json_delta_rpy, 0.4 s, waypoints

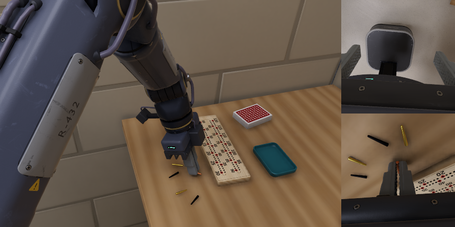R 322 -603 22, -23 -22 -95, 70 -72 0, 4. L 444 -49 292, 0 0 -100, 0 -100 0, 110. Camera -82 -354 532, 72 -34 -60, -41 -91 2

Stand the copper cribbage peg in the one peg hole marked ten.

{"right": {"position": {"x": 19.4, "y": -20.7, "z": 32.0}, "rotation": {"roll": 11.4, "pitch": -11.7, "yaw": -23.8}, "grip": 0.00}, "left": {"position": {"x": -0.1, "y": 0.0, "z": 0.0}, "rotation": {"roll": -0.1, "pitch": -0.1, "yaw": 0.0}}}
